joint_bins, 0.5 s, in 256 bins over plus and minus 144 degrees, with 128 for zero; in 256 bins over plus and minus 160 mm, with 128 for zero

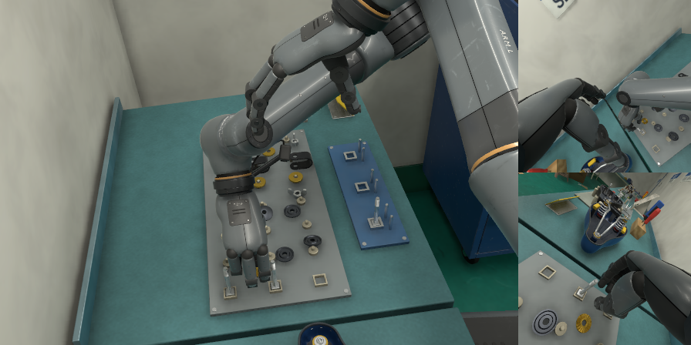R joints 54 7 -47 54 77 -66 -60, 585 98 59, -1 2 -100, -12 99 2, 17, tips 17 30 123, 25 64 124, 6 64 124, -13 40 67. L joints 53 54 -40 137 49 -104 75, 497 92 368, 0 0 -100, -100 0 0, 96, tips 17 13 122, 29 -106 123, 6 -107 125, -18 -107 121. Torso joints 743. Camera 516 642 753, 7 -75 -66, -100 -1 -8

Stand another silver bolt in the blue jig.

124 129 126 131 126 130 129 46 128 128 128 128 128 128 128 128 128 128 128 128 128 128 128 128 128 128 128 255 128 128 128 128 128 128 128 128 128 128 128 128 128
